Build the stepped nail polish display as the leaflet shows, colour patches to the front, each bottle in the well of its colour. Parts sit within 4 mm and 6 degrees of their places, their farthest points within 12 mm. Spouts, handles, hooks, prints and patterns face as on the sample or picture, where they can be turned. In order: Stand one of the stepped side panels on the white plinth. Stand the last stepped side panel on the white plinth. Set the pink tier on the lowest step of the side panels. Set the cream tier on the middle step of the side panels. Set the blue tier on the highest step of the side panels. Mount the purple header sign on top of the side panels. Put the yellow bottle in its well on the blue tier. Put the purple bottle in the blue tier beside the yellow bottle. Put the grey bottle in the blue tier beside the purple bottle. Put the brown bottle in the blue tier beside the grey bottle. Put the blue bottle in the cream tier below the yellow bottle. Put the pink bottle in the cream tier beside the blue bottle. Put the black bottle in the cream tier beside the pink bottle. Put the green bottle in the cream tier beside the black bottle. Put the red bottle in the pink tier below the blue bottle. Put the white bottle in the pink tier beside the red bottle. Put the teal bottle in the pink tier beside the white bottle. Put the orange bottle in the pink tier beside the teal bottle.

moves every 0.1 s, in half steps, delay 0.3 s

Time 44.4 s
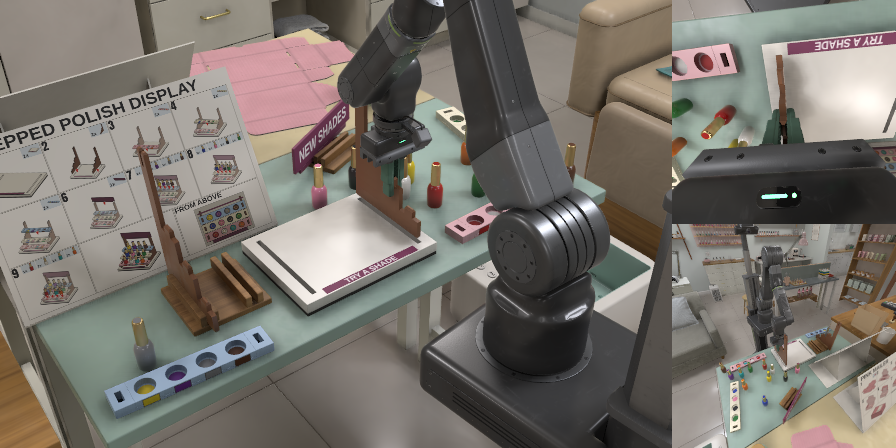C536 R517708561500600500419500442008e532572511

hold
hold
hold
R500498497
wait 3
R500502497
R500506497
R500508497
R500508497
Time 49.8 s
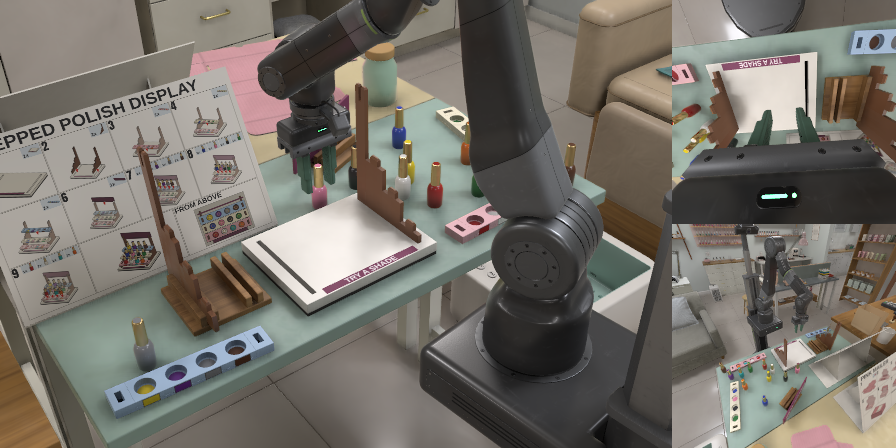C536 R485685532502600501418502443034e532563484

R409532448
R411536449500502500500
R412538447
R415538450
R426536456
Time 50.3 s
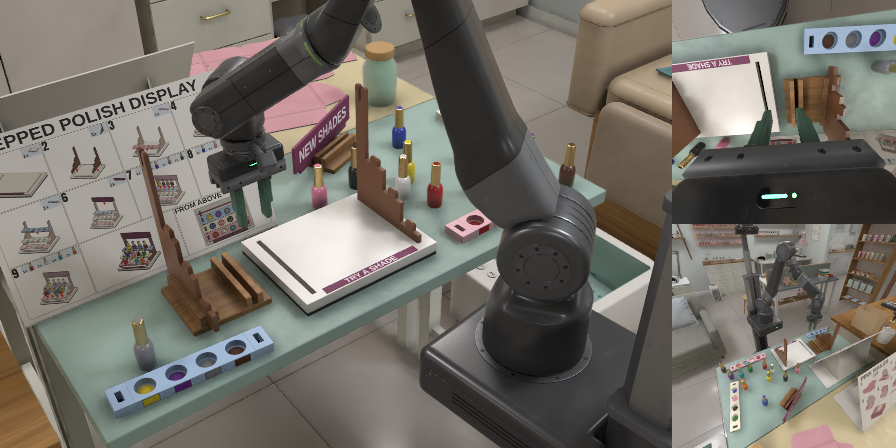C536 R457692516503600502417503444034e515569481

R440530464
R459520474
R477510485
R492502494
hold
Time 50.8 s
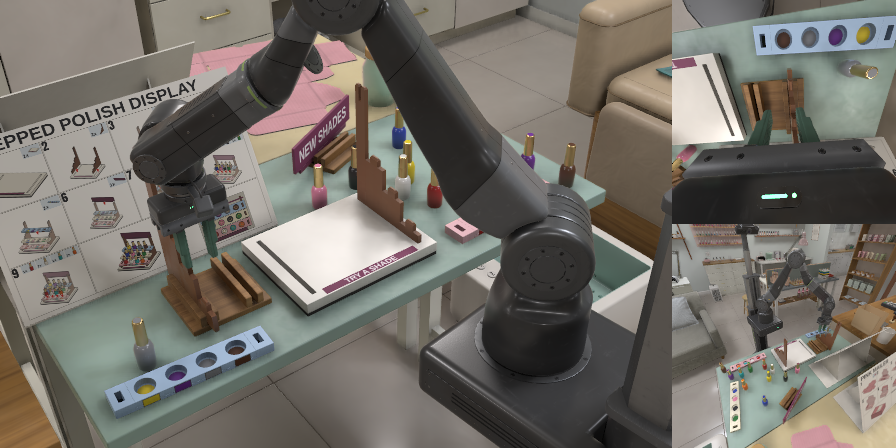C536 R438701505504600502417504445034e498579476

hold
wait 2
R503498502
R505498504
hold
hold
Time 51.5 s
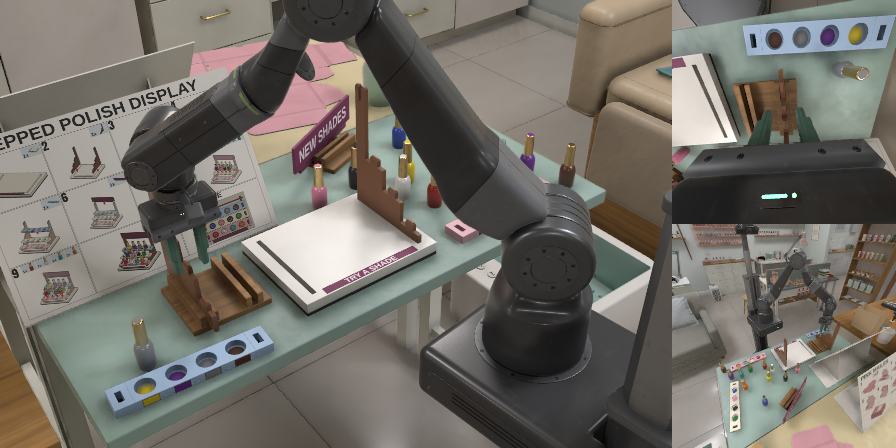C536 R435702503503600502417503445034e496581476

hold
R499512504
R496528512501500498500
R491542518
R489546521
R492536517
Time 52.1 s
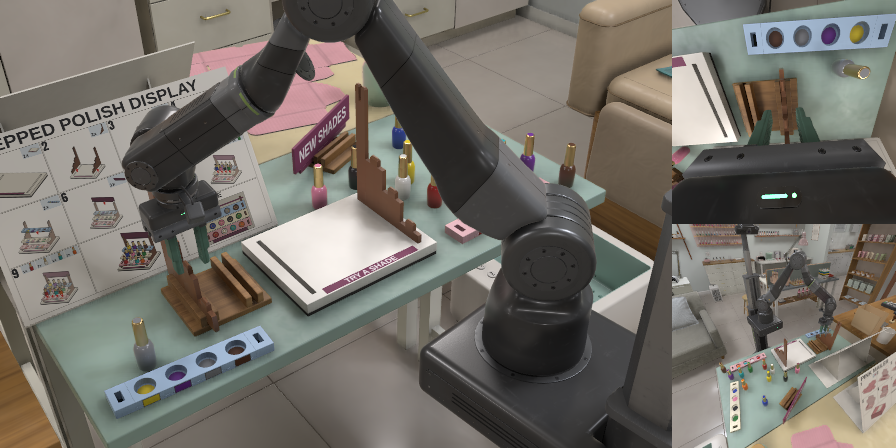C536 R435702504503600502417503445034e495582476

R497522510
R501508506502500501500
hold
R503498500
hold
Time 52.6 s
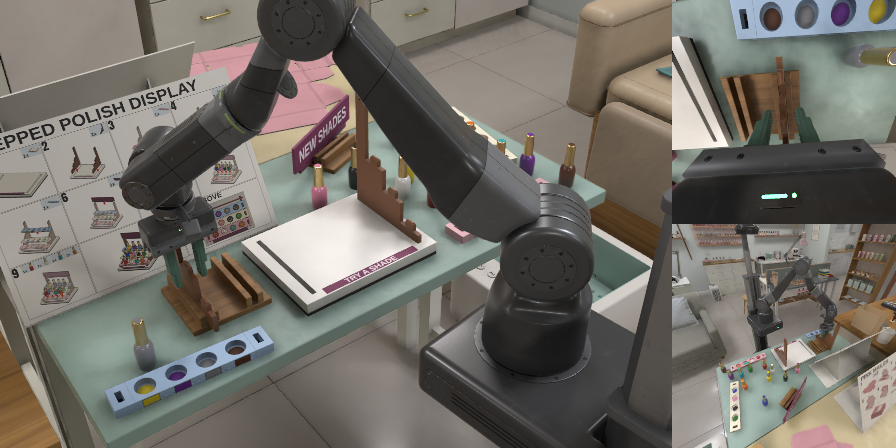C536 R432713508504600502417504445034e488588479

R503498500500500500466
hold
hold
hold
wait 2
R503496500
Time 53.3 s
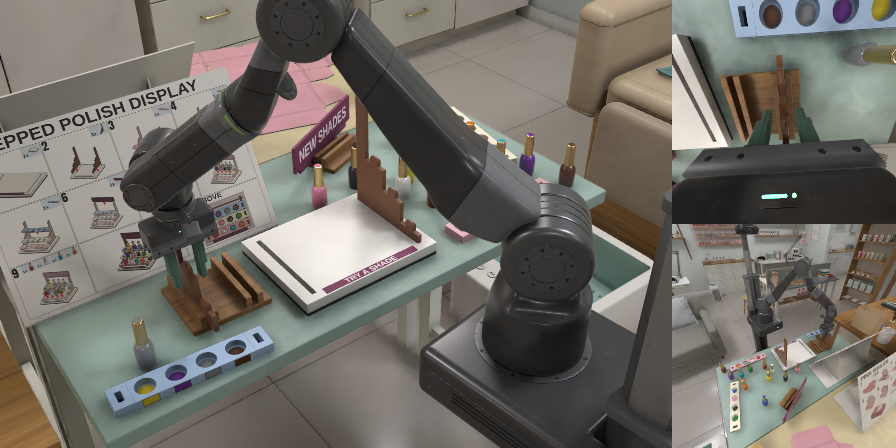C536 R432714508504600503417505445027e488589479

R503486500
R504472501
R509460505
R518456509
R544466521499498502500
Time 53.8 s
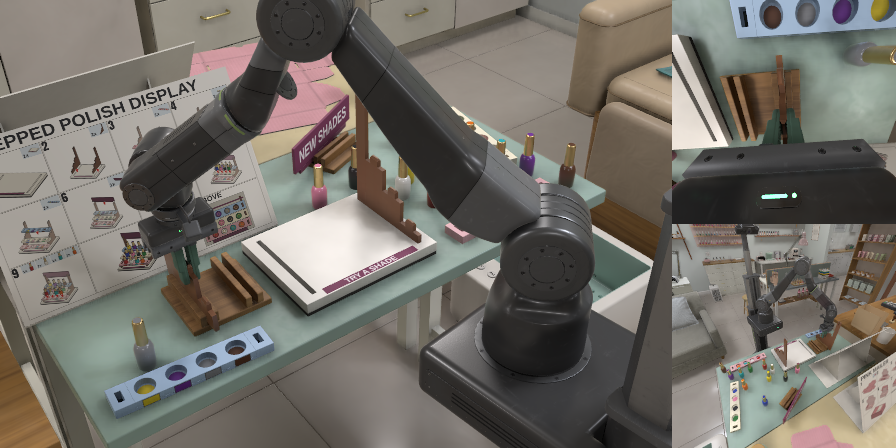C536 R432713508504600503417505445008e488588479

R570480534
R587494541498498503500
R593502543
R594508545499498502500
R593510543499498502500
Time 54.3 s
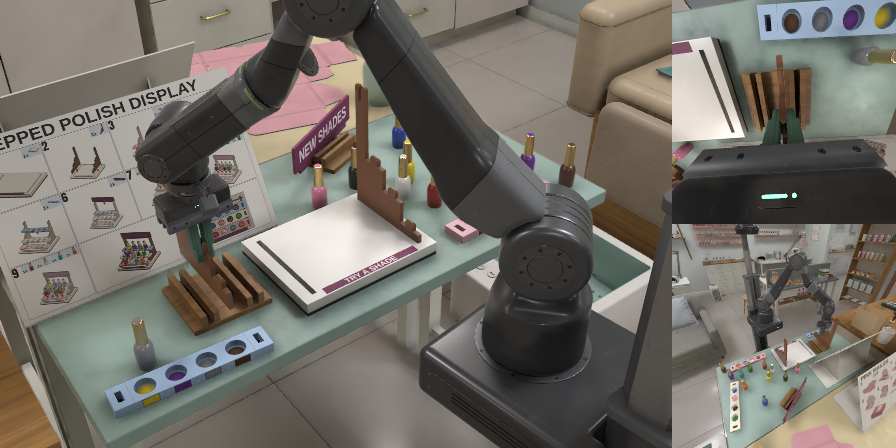C536 R440704513503600502417503444008e497581481

R584510539499498502500
R568506532
R549504522
R530502513
R514500505
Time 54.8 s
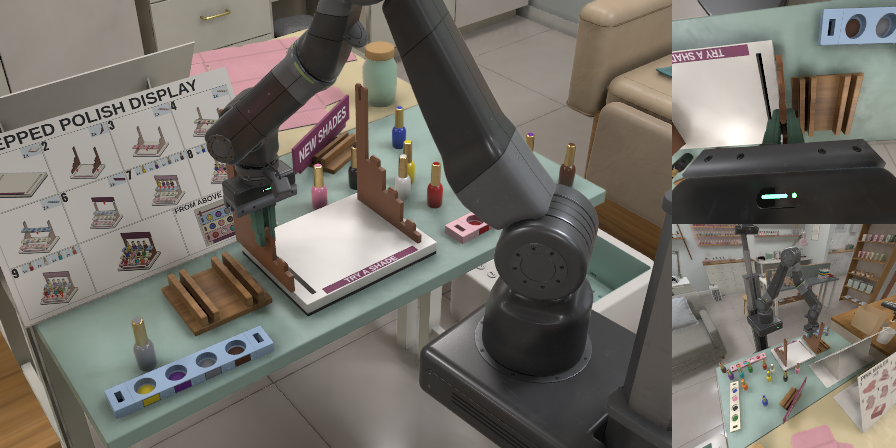C536 R464707525500600500418500442008e508575488

hold
R503498500
hold
R501498498500500503500
R501502496
R501508496
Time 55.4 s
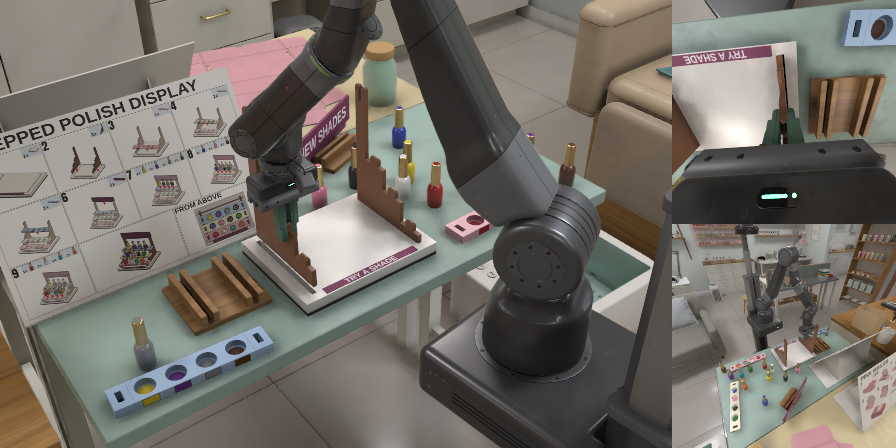C536 R471708528501600500418501442008e510574491

R500510497502498501500
R501510498
R503508500
R503508500
R501510498
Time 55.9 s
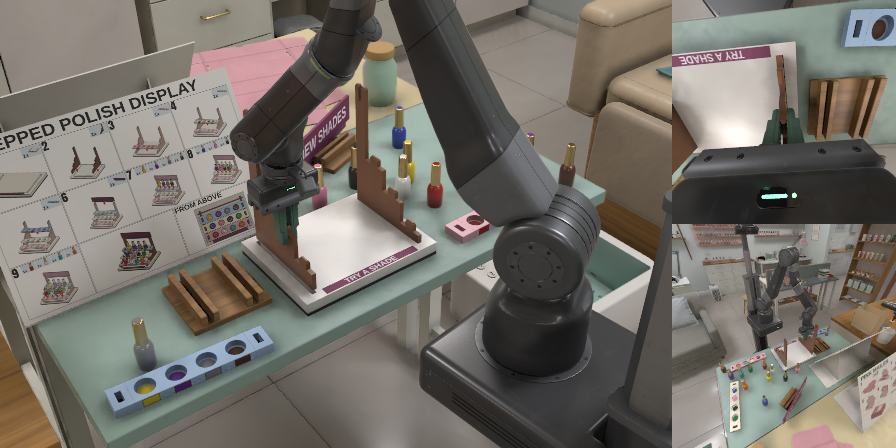C536 R471709528499600500419500442008e510575491

R503512500
R503512500
R503510500500500500500
R503512500
R503512500
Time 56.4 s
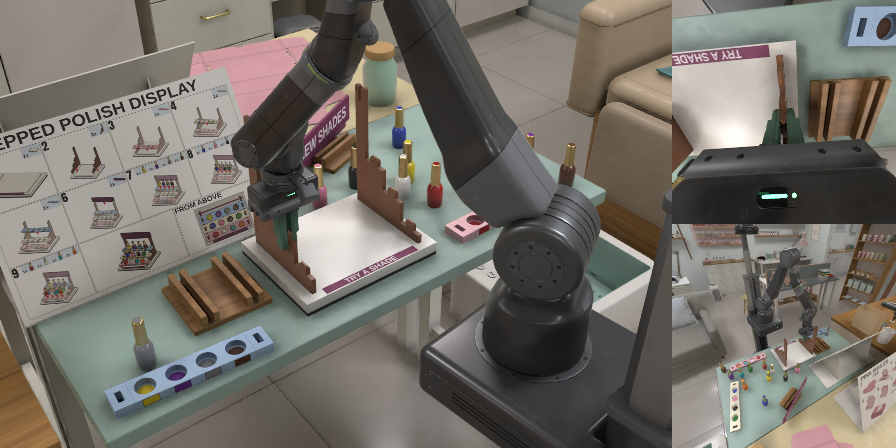C536 R471712528499600501419500442008e508576492

R503512500
R503514500
R503514500
R503516500
hold
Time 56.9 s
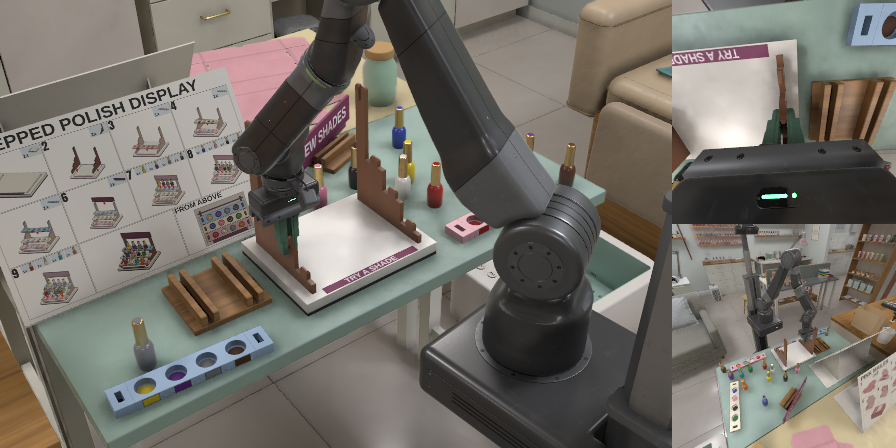C536 R471715528499600501419499442008e506577493

hold
R504512498
R504508498
R504504498
R504502498
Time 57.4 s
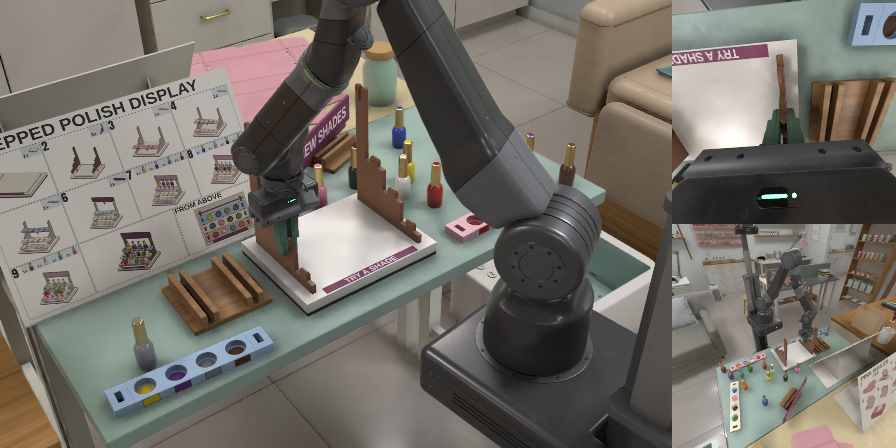C536 R471715528499600500419499442008e505578493

hold
hold
R503498500500500500500
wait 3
R501498498500500500540
R501498498500500500540
R503498500500500500540
R503498500500500500540
R503498500500500500540
R501500498500500500533
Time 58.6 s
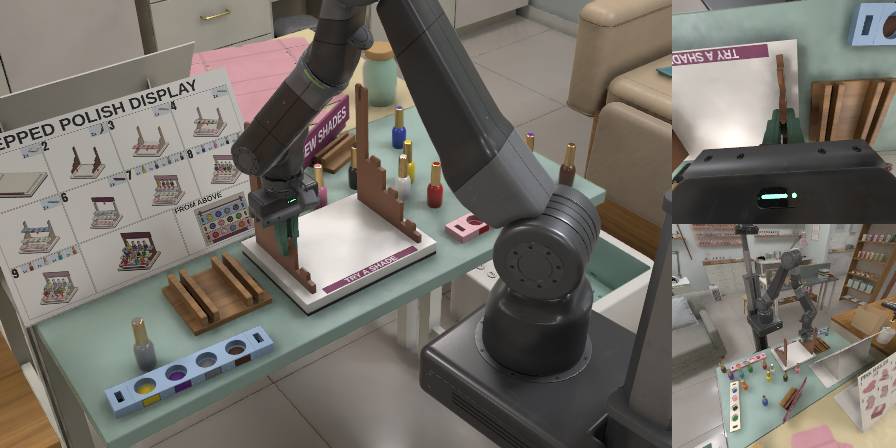C536 R471715528499600500419499442008e506578493

hold
hold
hold
R503498500
R503496500
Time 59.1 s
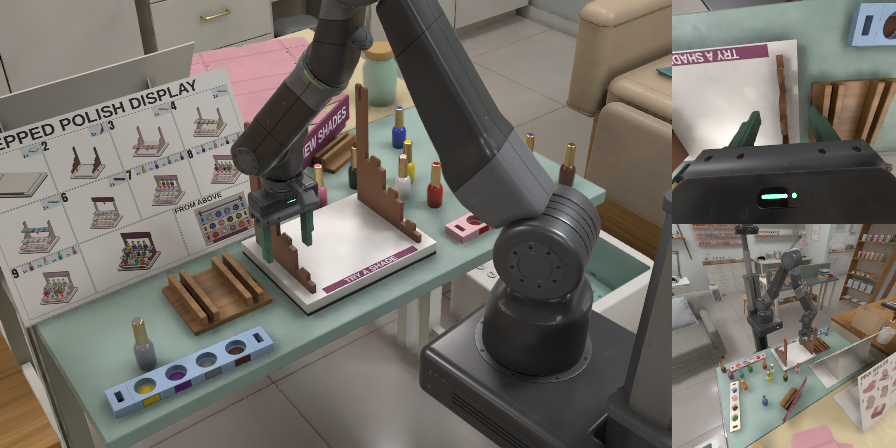C536 R471715528500600500419500442068e506578493

R506482495
R514466491502502501500
R530446490502508501500
R546432495500516500500
R561436509500526500500
R571450519498534499500
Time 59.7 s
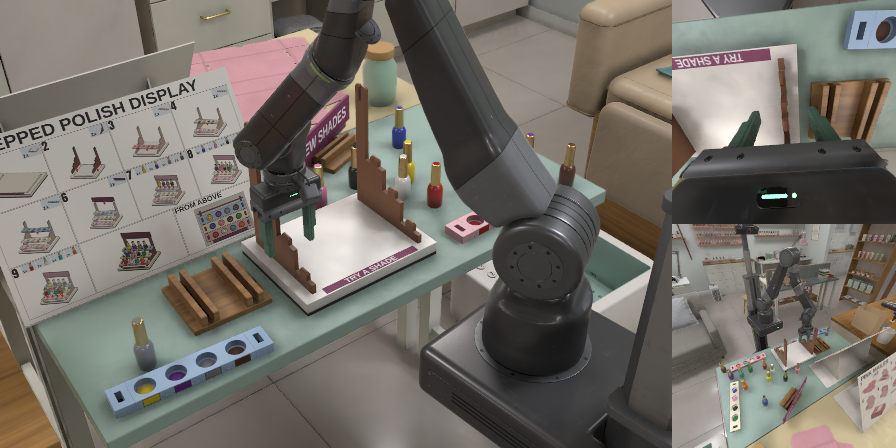C536 R473710527499600501418500443068e509575491

R576464528498538499500
R577474534500538500500
R578484537501536498500
R576492538501536498500
R576498538500538500500
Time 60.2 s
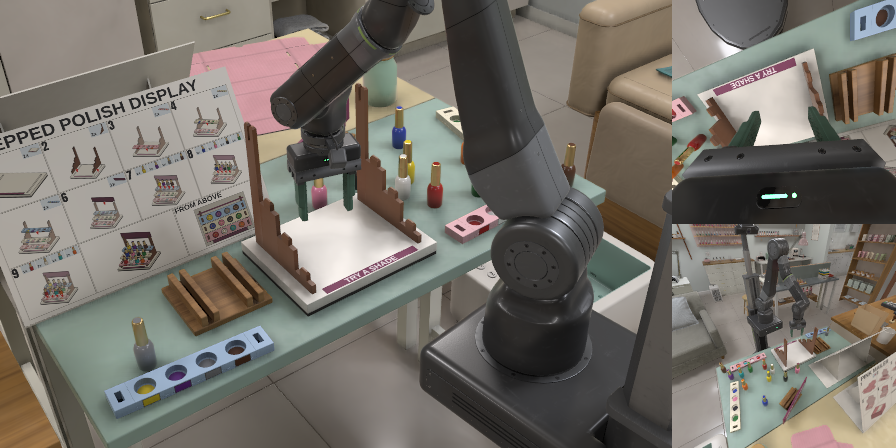C536 R488697530499600500407499464068e527566487

R575500540500538500500
R575504540500536497500
R576510538500536497500
R576516538500538500500
R574520539500538500500
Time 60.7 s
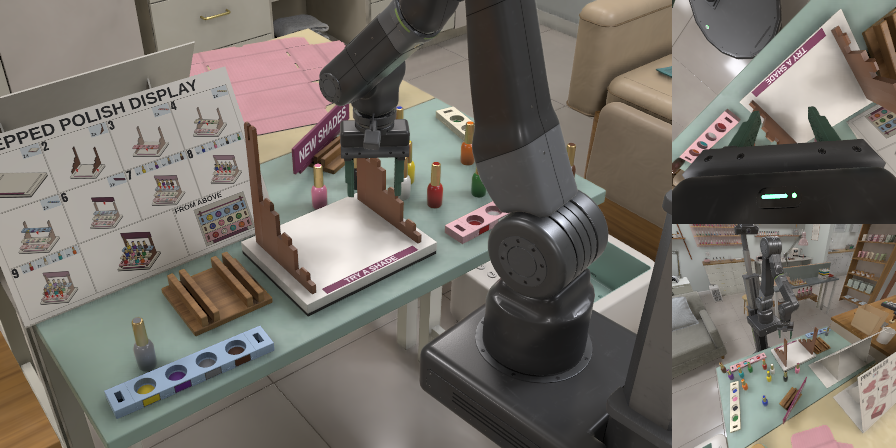C536 R510695542499600500400499502068e537563491

R574522539501538498500
R572526538501536498500
R570530536501536498500
R569534535501538498500
R569536535501538498500
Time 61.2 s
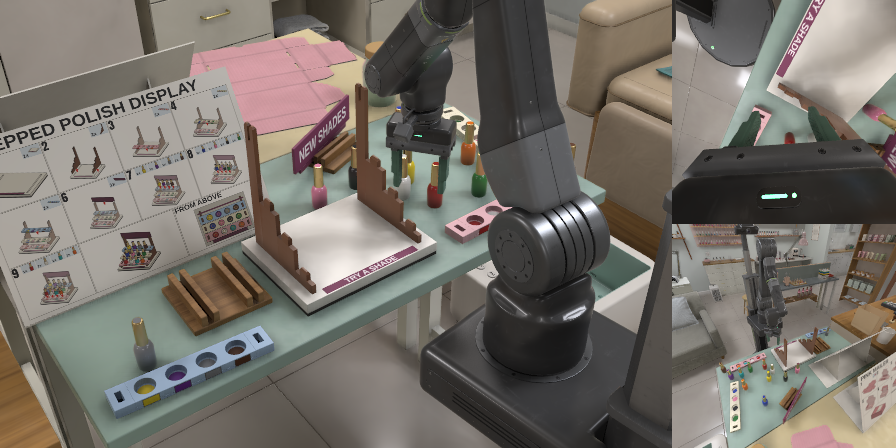C536 R531700553500600500407500537068e541565500

R569538535500538500500
R569540535500536500500
R570544536501534498500
R564546532501528498500
R555548527500520500500
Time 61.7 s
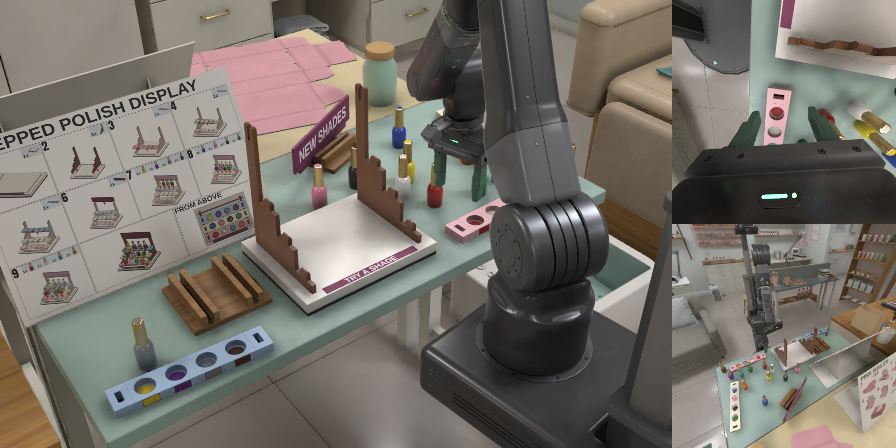C536 R549710563500600499426500567068e546570515

R537540518500510500500
R520528507
R506514499
R500504497501500498500
hold
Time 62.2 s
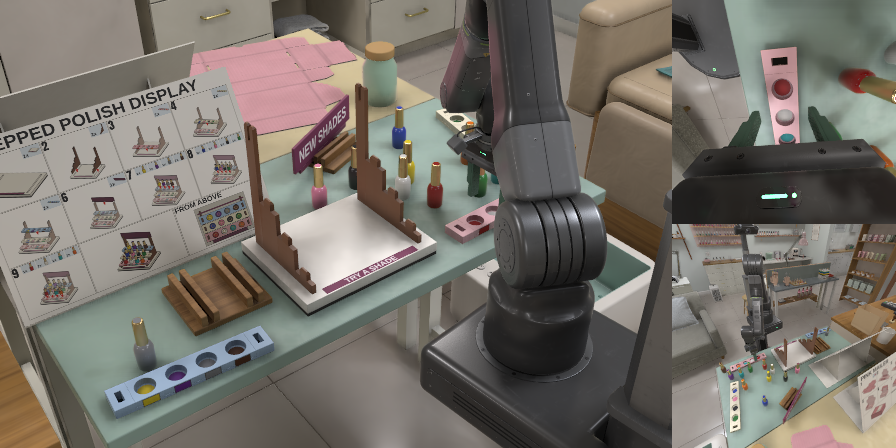C536 R563722570499600499440500580068e553580530

R500498497
hold
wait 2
R496498495
hold
hold
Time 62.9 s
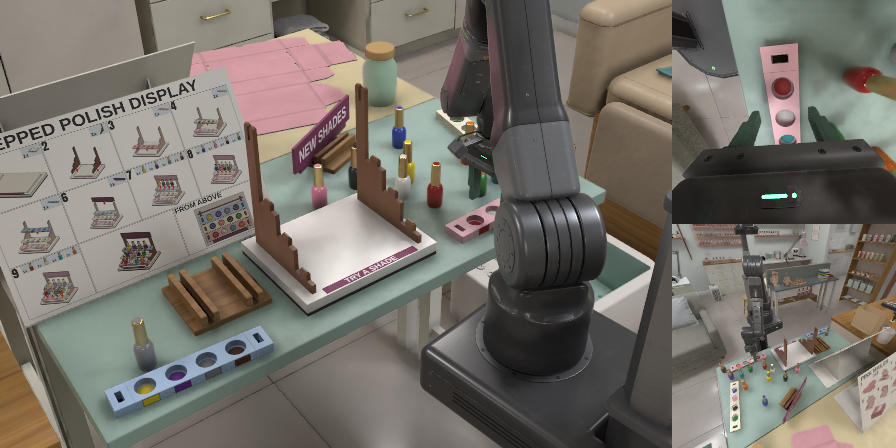C536 R564723570500600500440500580068e553581532

hold
R497518498
R494534498502500501500
R497538498
R500528497
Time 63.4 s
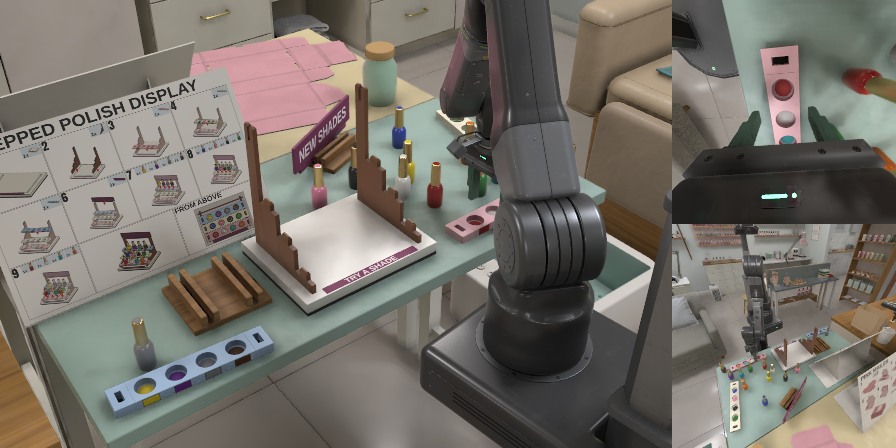C536 R563724570500600500440500580068e553581532

R500514497
R500504497
hold
hold
R500498497500500500471
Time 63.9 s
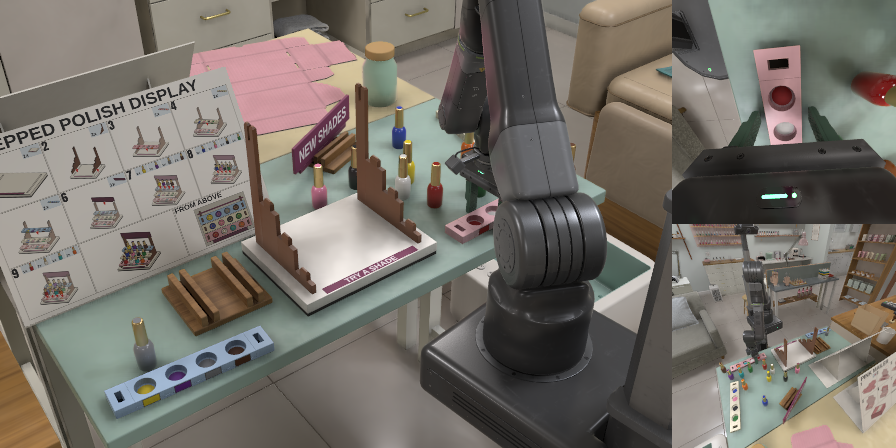C536 R563731570500600500440500580068e551586538

hold
hold
hold
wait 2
R498496499
R500480497
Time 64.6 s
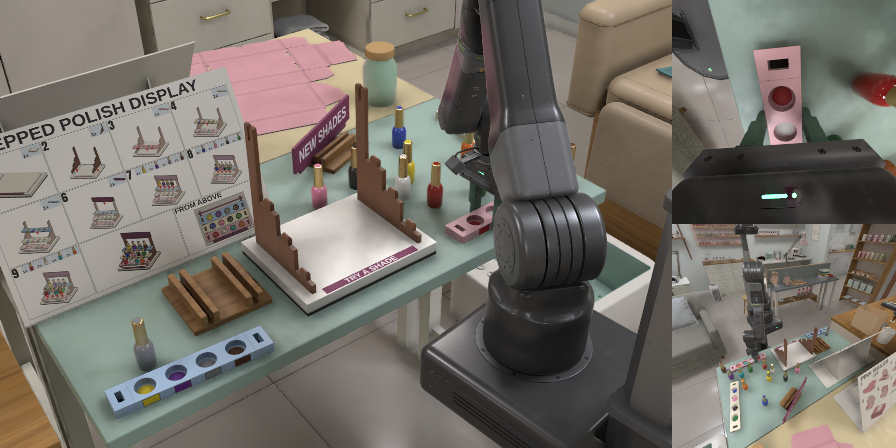C536 R563731570500600500440500580048e551586538

R496460492
R484444475
R467438457
R453446436
R444462422500502500500
R438476417
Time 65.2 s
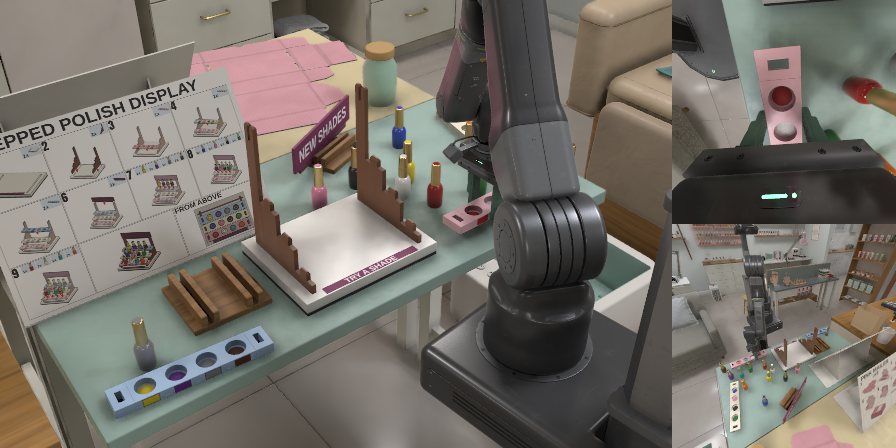C536 R560723567500600500440500580048e551581532

R432484418
R427486421
R422486428500502500500
R413486436
R409488445
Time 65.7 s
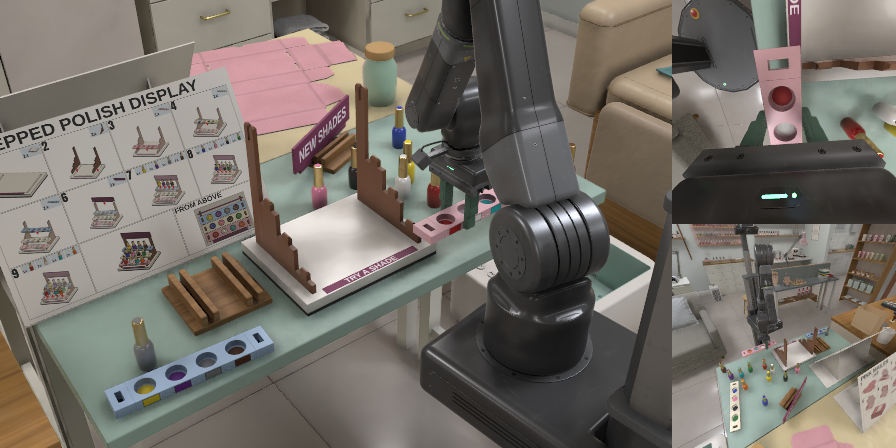C536 R544715546500600500440500580048e543570513

R403488456
R398488465499502502500
R396490471
R397492476
R408500482
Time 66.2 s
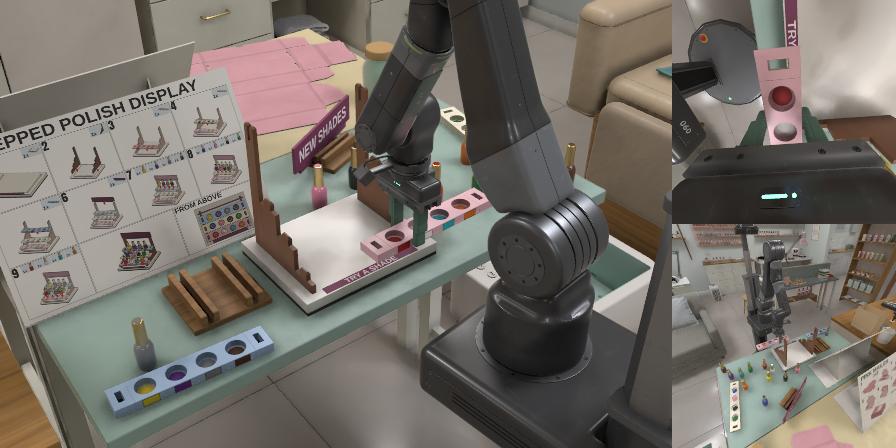C536 R520711531500600500441500581048e531567499

R423508486
R448514493
R473516499
R492510501
hold
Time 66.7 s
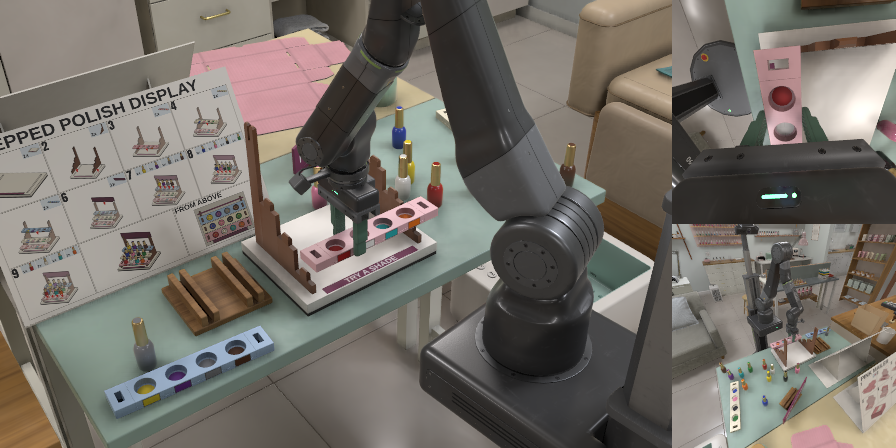C536 R496712526500600500442500581048e520570492

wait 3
R502498501
hold
hold
R503498500
hold
hold
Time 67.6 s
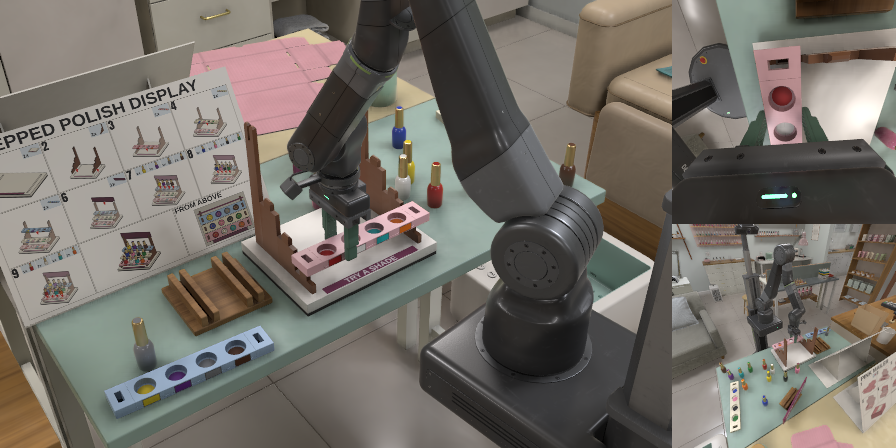C536 R494714526500600500442500581048e517572493

R500500500
R498502503501502498500
R496504505
R496504505
R498504503
R500506500
R503508500
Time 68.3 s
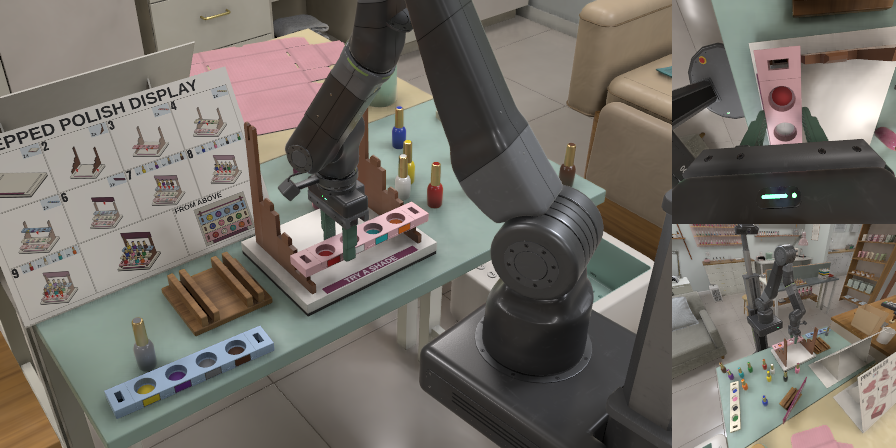C536 R493714527500600500442500582048e516572494

R503510500
R503510500
R503508500
R503508500
hold
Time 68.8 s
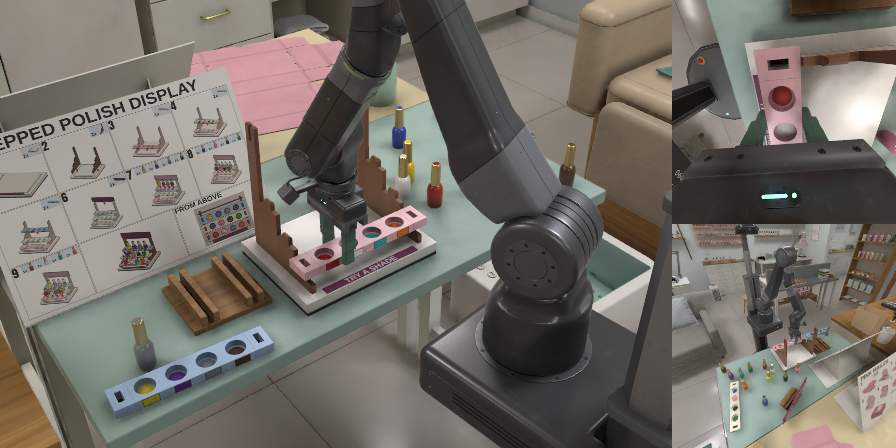C536 R492717528500600500442500582048e513574495

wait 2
R501500498
R500502497
R498504496
R498506496
R498508496
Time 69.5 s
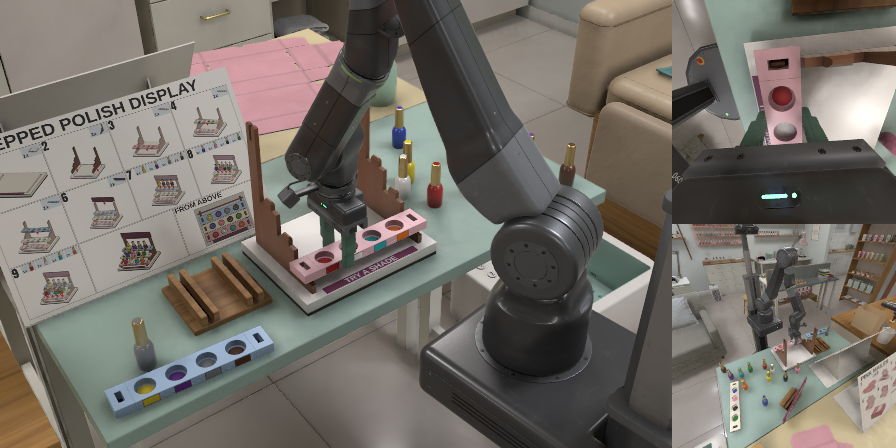C536 R492719527500600500442500582048e512575496

R500508497
R500508497
R500512497
R498516499
R498520499
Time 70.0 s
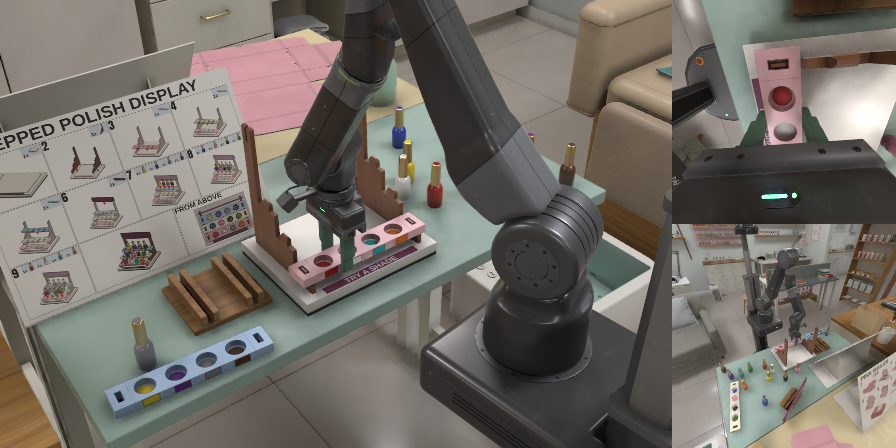C536 R492720527500600500442500582048e510576497

R500522497
hold
R500520497
R501516498
R501512498
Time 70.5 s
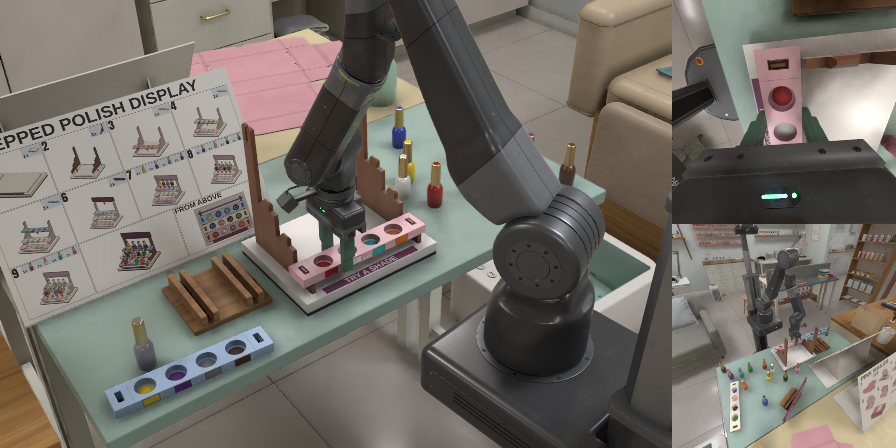C536 R492720527500600500442500582048e510576497

R501506498
R503502500
hold
hold
R501498498
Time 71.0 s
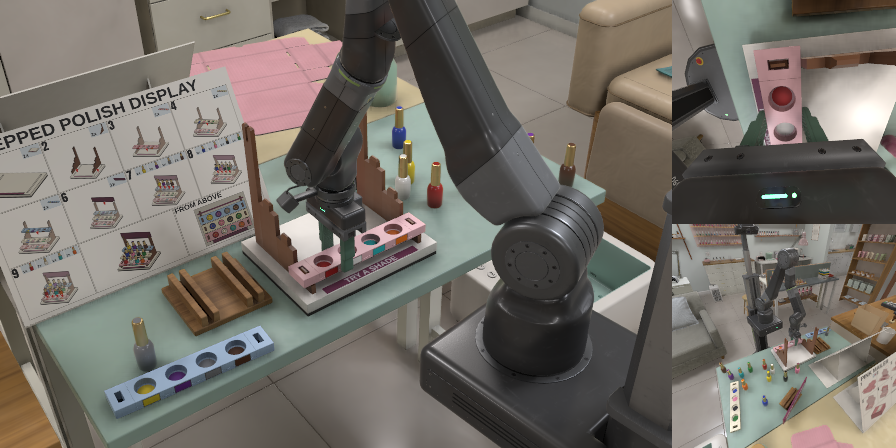C536 R492720527500600500442500582048e510576497

hold
hold
hold
R501500498500500500520
hold
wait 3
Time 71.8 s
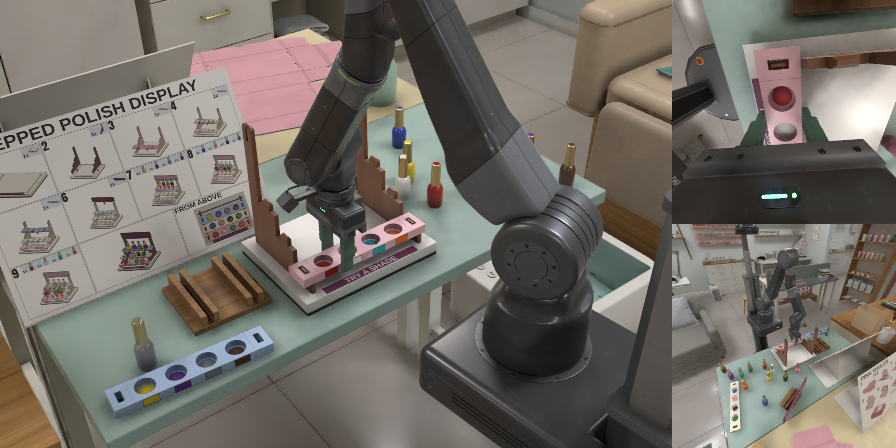C536 R492720527500600500442500582048e510576497

hold
R502492501
R502476501
R506456505
R515432514
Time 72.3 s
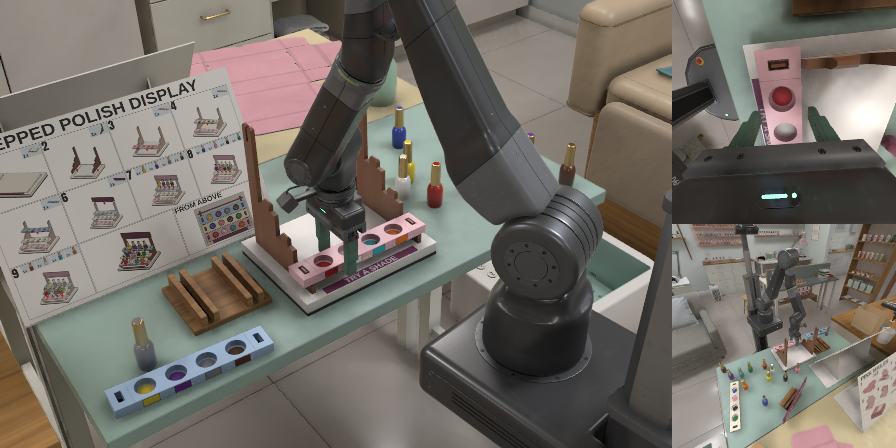C536 R492720527500600500442500582068e510576497

R524418528
R533418546500498500500
R542424560500492500500
R548432569500486500500
R551442575500480500500
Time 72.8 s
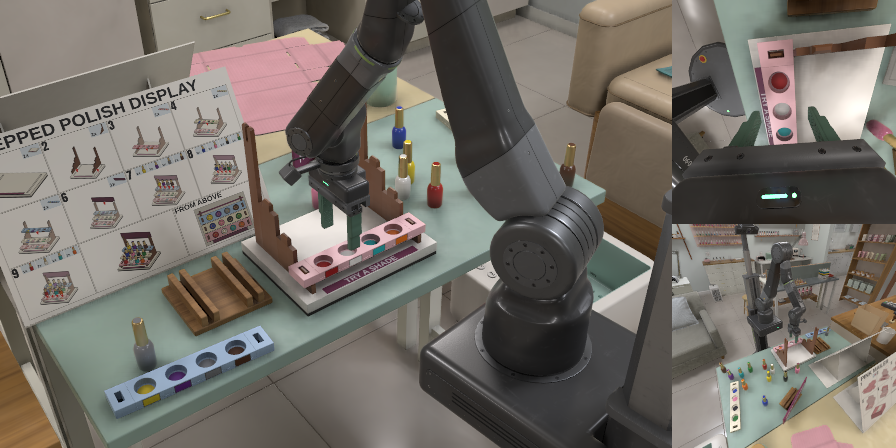C536 R494707530500600500442500582068e522568492

R554450577501474498500
R555454580501470498500
R556456581501470498500
R558460582500470500500
R558466582500468500500
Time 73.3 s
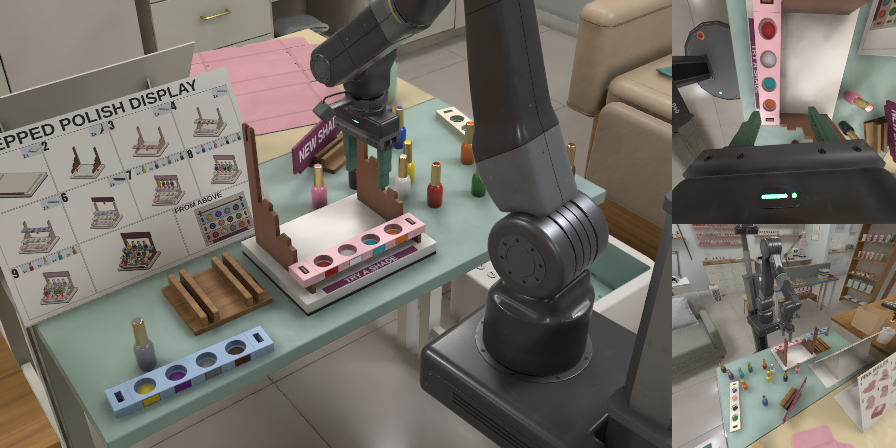C536 R507689549500600500431500572068e537564493

R558474585501468498500
R560482586501468498500
R560488586501468498500
R560498586501470498500
R560506586500470500500
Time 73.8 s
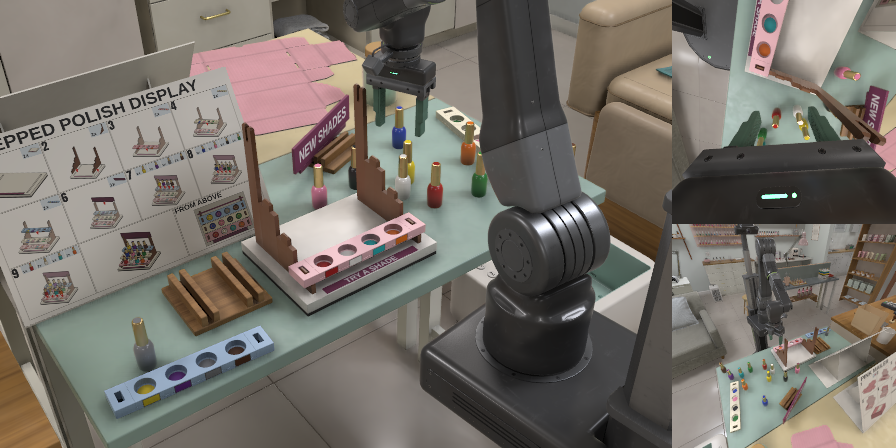C536 R522679572500600500413500549068e543565501

R561516585500468500500
R559524583501468498500
R558532582503470500500
R555536580502470501500
R554542577500468500500
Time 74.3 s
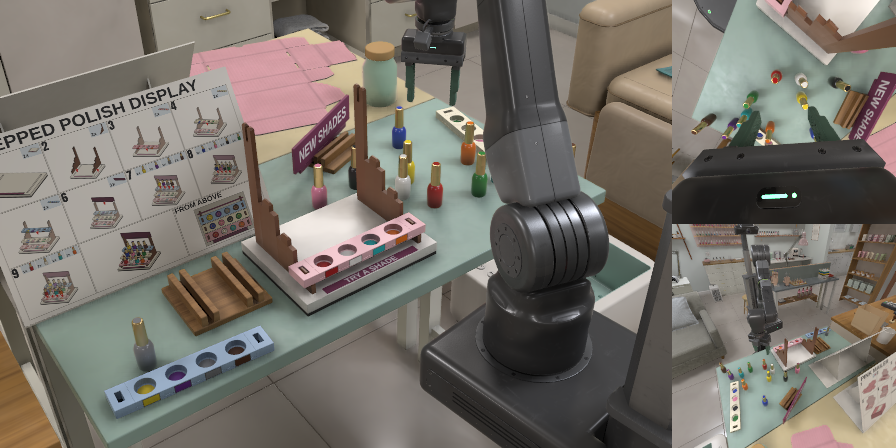C536 R537679594500600499403500525068e547572518

R554546577501468498500
R554550574503470500500
R552552573503470500500
R549558571501468498500
R546564565500470500500
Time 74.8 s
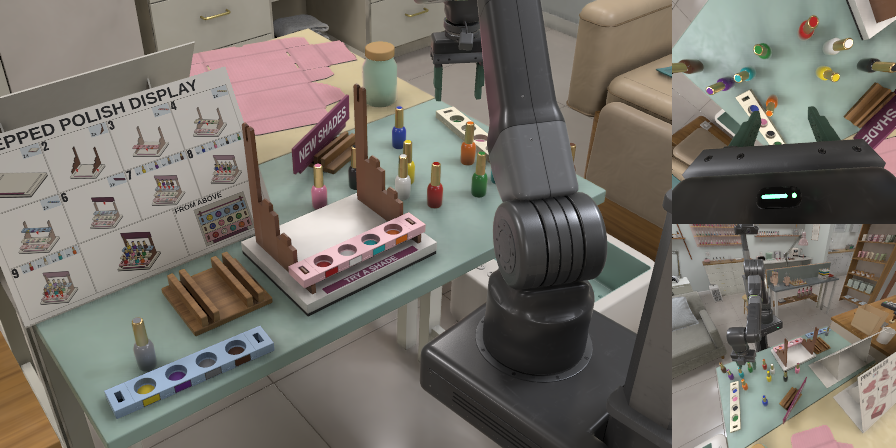C536 R554691618500600499400500492068e551586538

R543572558502474501500
R537576551503480500500
R526574535501486498500
R515564519
R507544508502498501500
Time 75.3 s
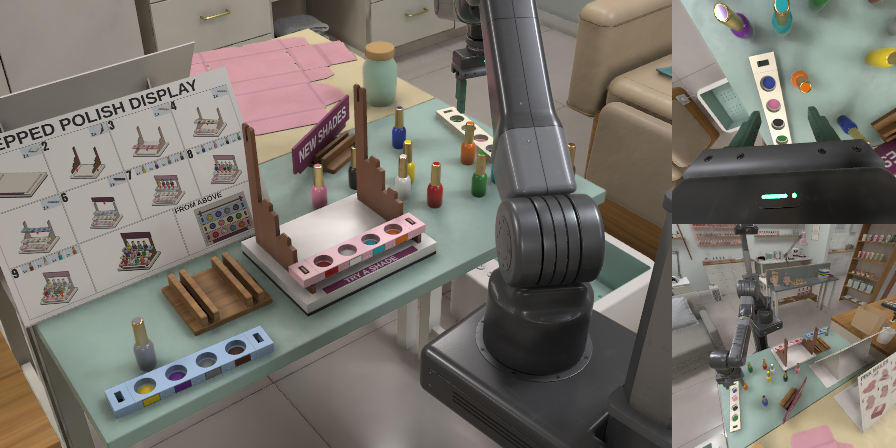C536 R567708637500600499406499465068e557607556

R502526501
R500510497
R500500497501500498500
hold
hold
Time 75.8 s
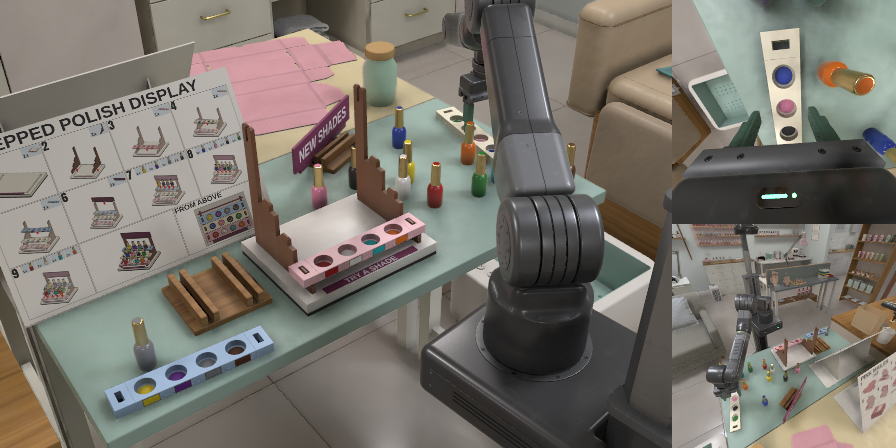C536 R571723643500600499409499459068e559620563

hold
hold
R498496496
R496496495
hold
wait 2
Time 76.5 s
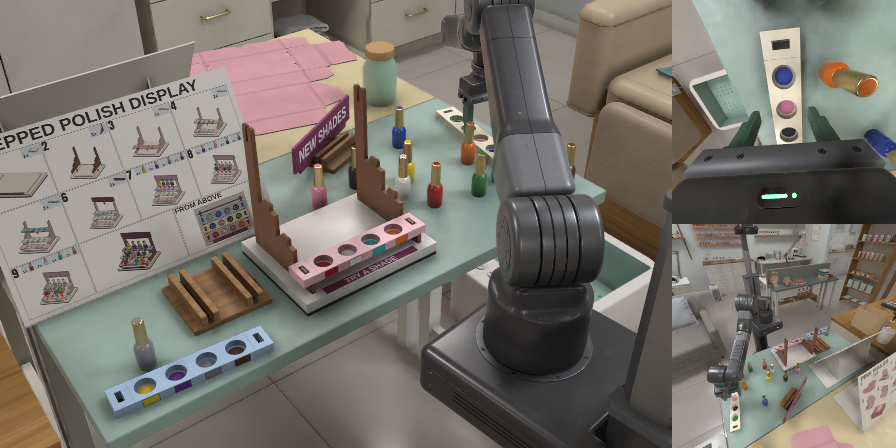C536 R571723643500600500409500459068e558619563

R500508497
R498520496502500501500
R498530496
R498530496
R500524497
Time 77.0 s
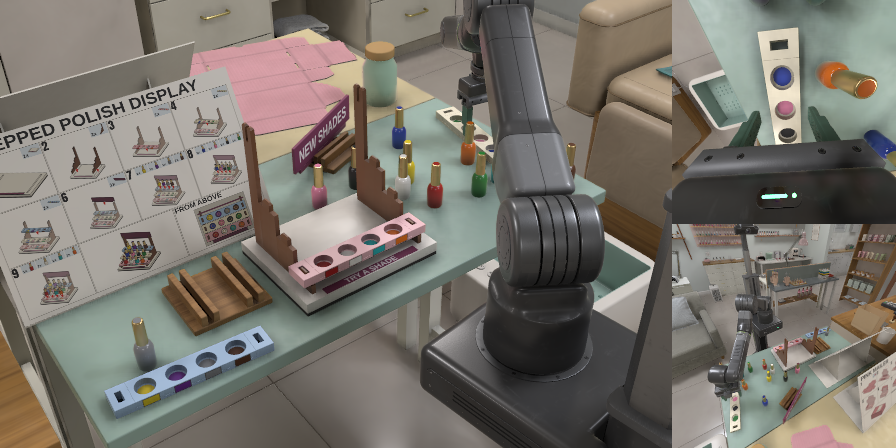C536 R571725643500600500409500459068e558620563

R500516497
hold
hold
hold
R500498497500498500471
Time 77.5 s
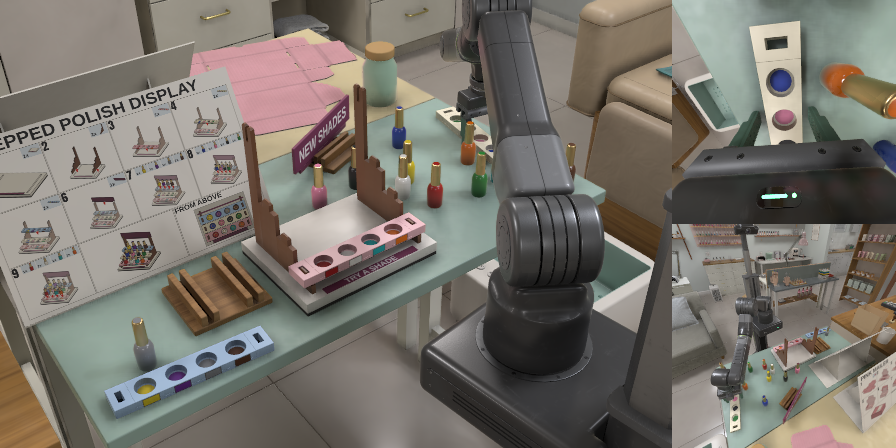C536 R570731643500600500409500459068e558623564

hold
hold
hold
hold
hold
hold
